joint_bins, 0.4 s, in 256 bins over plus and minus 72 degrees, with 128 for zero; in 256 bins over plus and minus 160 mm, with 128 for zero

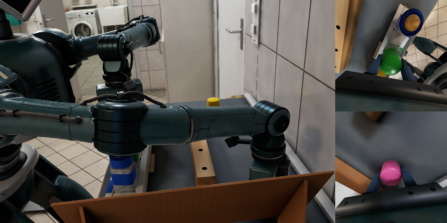R joints 89 22 -105 48 -81 78 55, 619 -215 35, 0 0 -100, 49 87 0, 50. L joints 99 7 -86 111 100 -91 28, 300 -49 167, 0 0 -100, -97 -23 0, 49. Torso joints 298. Base. Camera 434 -766 509, -3 92 -39, 100 -1 -8

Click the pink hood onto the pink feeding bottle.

128 128 128 128 128 128 128 94 128 128 128 128 128 128 128 154 128 128 128 128
